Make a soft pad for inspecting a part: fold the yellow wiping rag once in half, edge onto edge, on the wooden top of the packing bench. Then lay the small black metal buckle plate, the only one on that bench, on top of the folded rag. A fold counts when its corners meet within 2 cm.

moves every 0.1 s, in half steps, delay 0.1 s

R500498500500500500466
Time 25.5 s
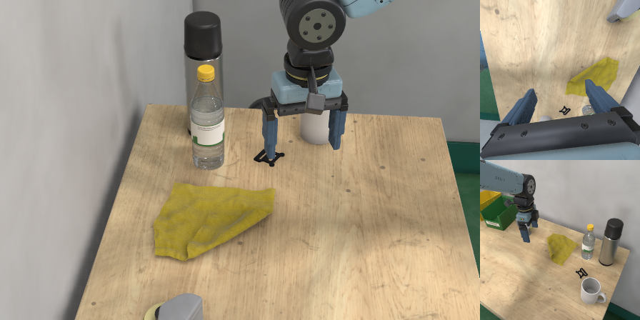C539 R520670473500600500403500476094e619562485

R495502503500504500500
R488506507500512500500
R476514510500522500500
R469522514500528500500
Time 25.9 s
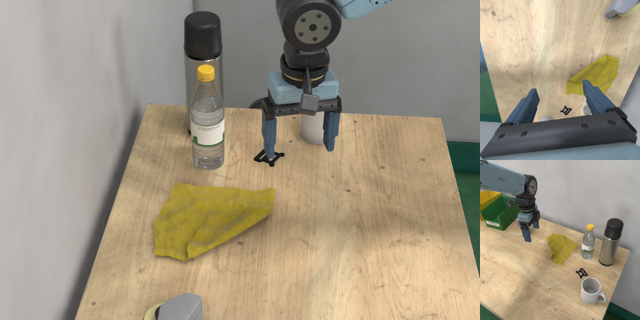C539 R518672474500600500401500484076e616563484

R464526516500532500500
R463526520500536500500
R463526520500536500500
R463528518500536500500
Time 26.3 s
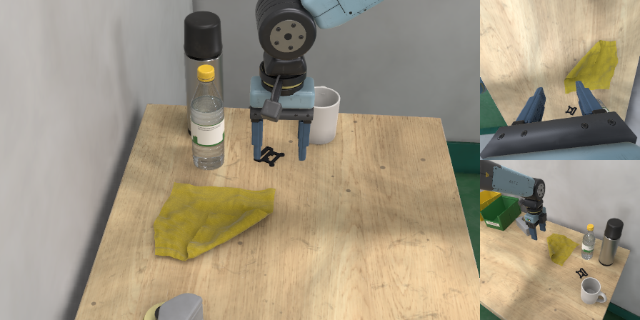C539 R511678478501600500400501506060e610566484

R463526518501536502500
R461528518502534501500
R461526518500534500500
R461530518500536500500
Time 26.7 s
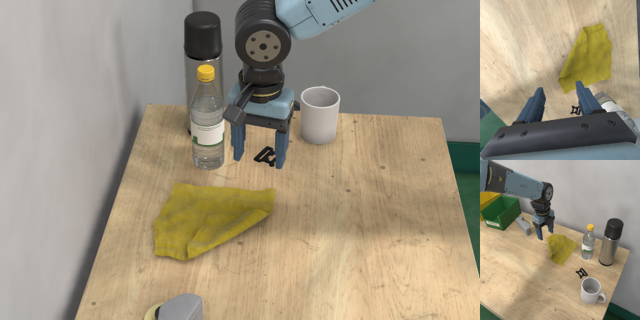C539 R503684482501600500405501531060e602571483

R465528519499536502500
R464528516499534502500
R463528518500534500500
R463530518502536501500
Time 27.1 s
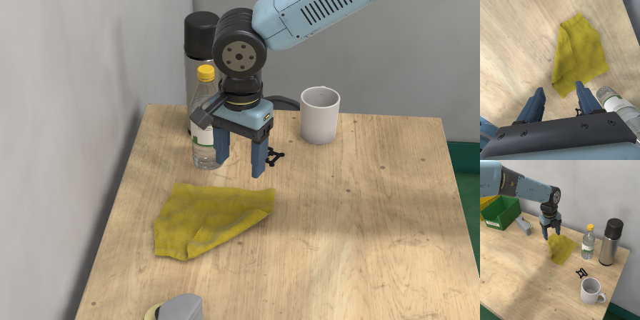C539 R495690486500600499416500555060e593577482

R465530519502536501500
R466530517500534500500
R469530514500532500500
R476524512499526502500
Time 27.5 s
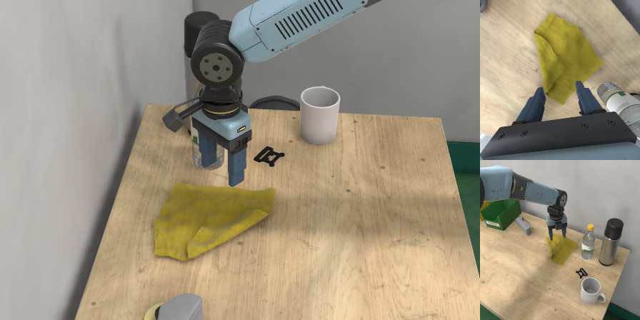C539 R487697490501600500433500574060e585584481

R484514506499518502500
hold
hold
hold
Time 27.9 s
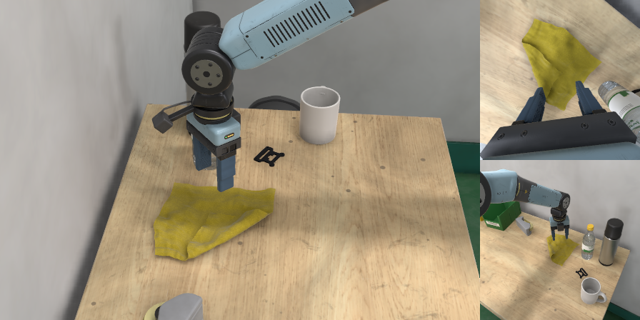C539 R485700491500600500442500581060e581587480

R500498500
hold
hold
R501496498
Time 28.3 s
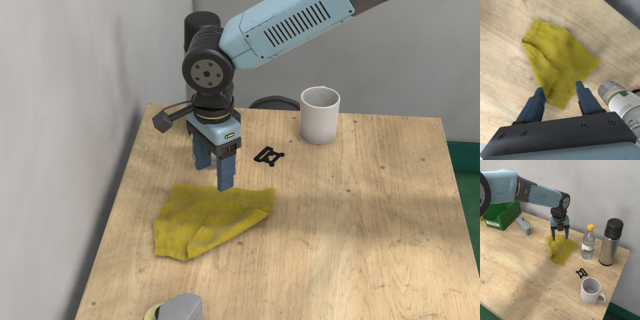C539 R484700491500600500442500581060e581587480

hold
hold
hold
R498518499500496500472
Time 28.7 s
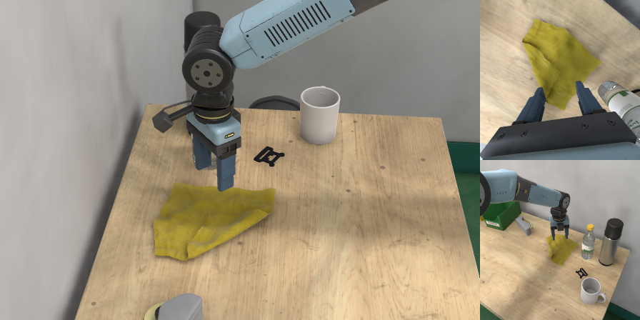C539 R485700491500600500442500581060e581587480

R494540500500494500500
R491558502499492498500
R492562500499492498500
R494558500498494499500
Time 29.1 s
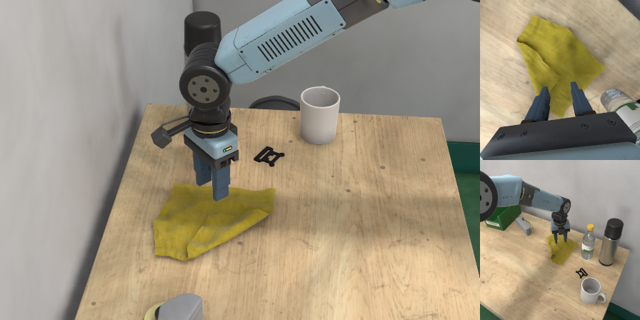C539 R483709491501600499438501578037e578591481

R496542499
R500520500
R501506498
hold
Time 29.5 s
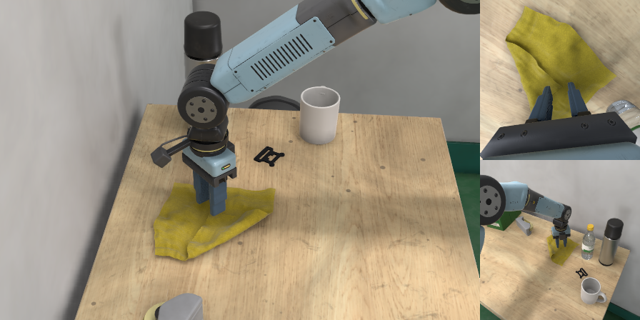C539 R483717491501600498436502577032e573595482

hold
R500500500
R500504500
R500508500
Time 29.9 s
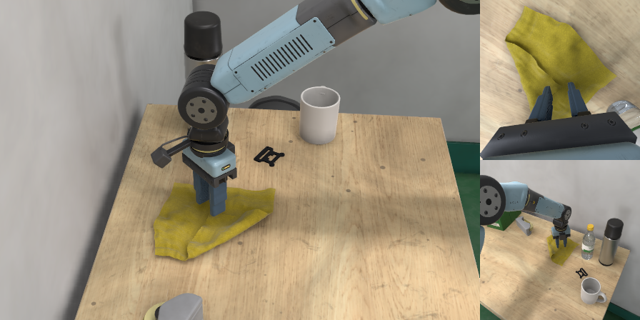C539 R482717491501600499436502577032e573596482

R500508500
R500508500
R501508498
R501508498
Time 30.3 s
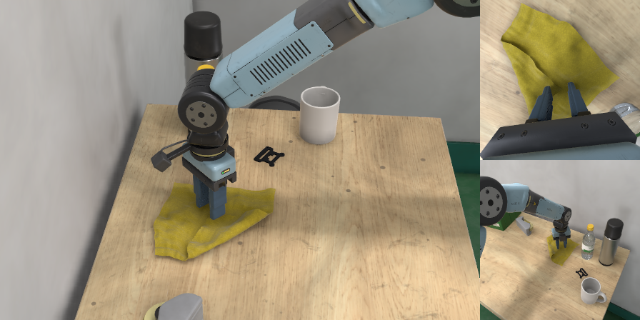C539 R482720491501600499437502577032e572597482

R501508498
R500508500
R500510500
R500510500
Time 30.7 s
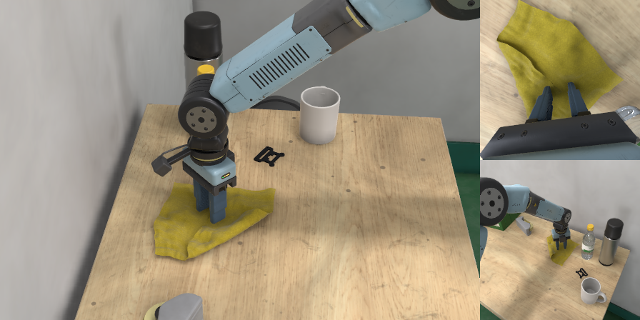C539 R482722491501600498437502577032e571598482

R500498500
hold
hold
hold
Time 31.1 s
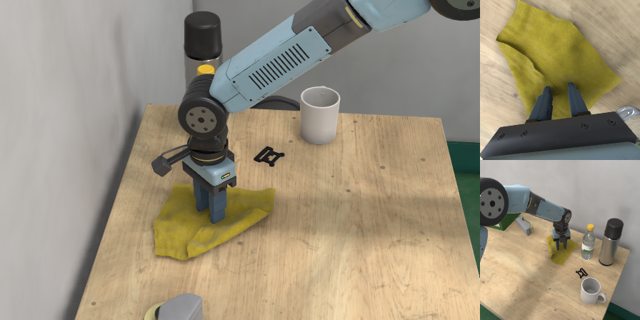C539 R482722491501600498437502577032e571598482

hold
hold
R500498500500500500494
hold
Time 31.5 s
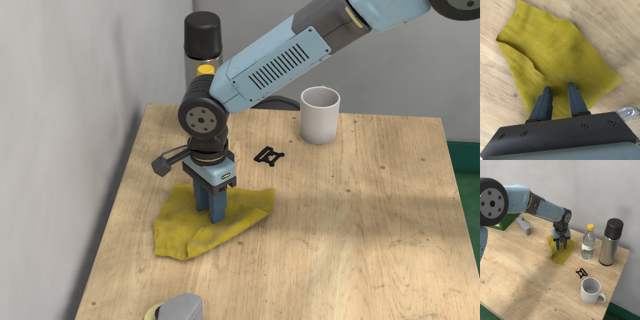C539 R482722491501600498437502577032e571598482

hold
hold
hold
hold
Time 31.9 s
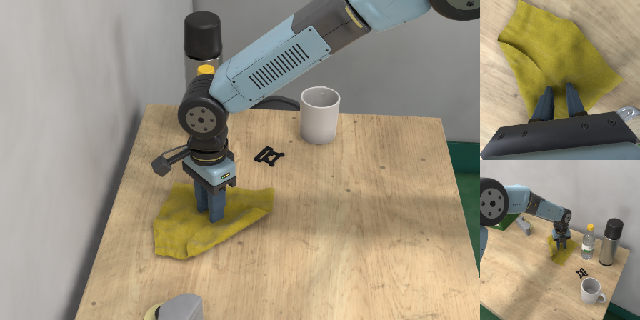C539 R482722491501600498437502577026e571598482

R502500499500500500492
hold
R500500500
hold
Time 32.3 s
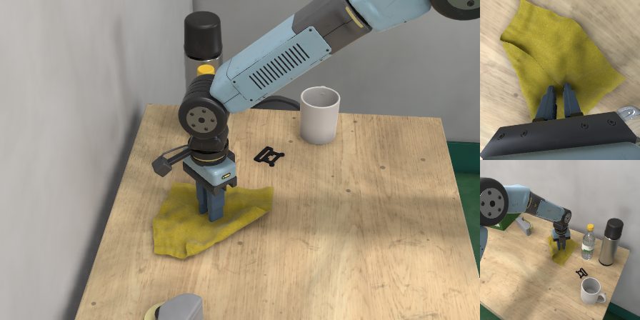C539 R483722491501600498437502577018e571598482

R500500500502500501493
hold
R500500500500500500500
hold
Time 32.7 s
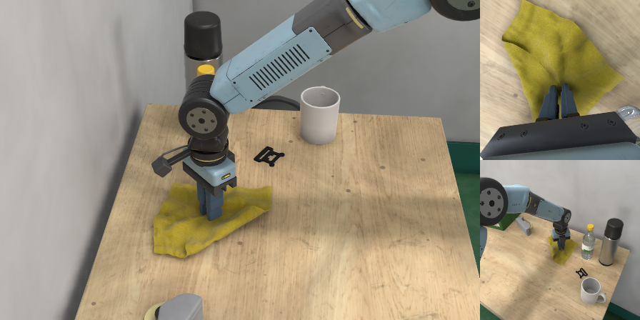C539 R482722491501600499436501577011e571598481

hold
hold
hold
hold
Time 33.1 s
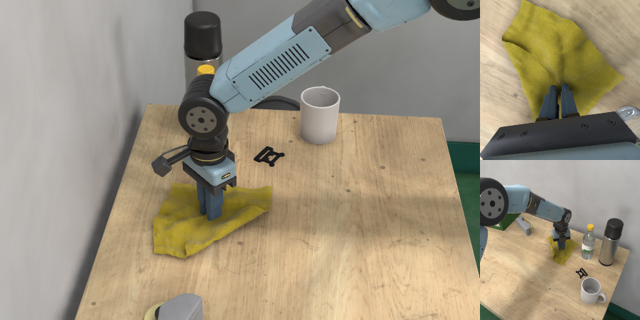C539 R482722491501600498437502577011e571598482

hold
hold
hold
hold
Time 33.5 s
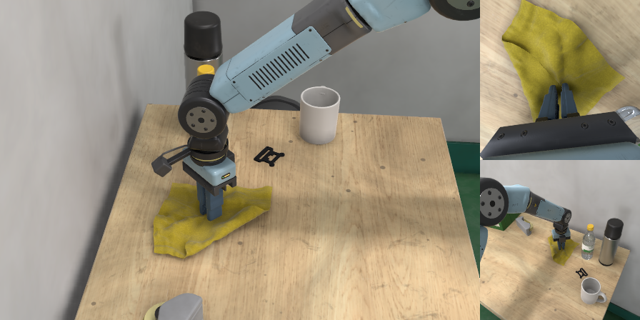C539 R482722491501600498437502577011e571598482

hold
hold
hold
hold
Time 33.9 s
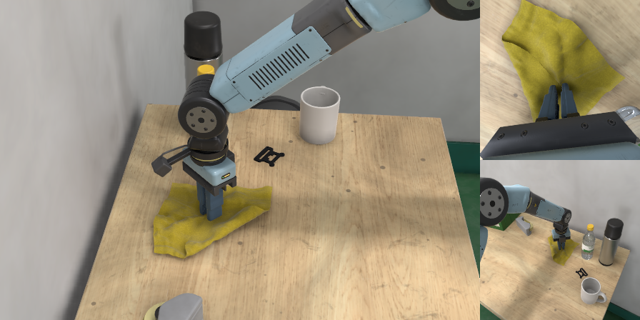C539 R482722491501600498437502577011e571598482

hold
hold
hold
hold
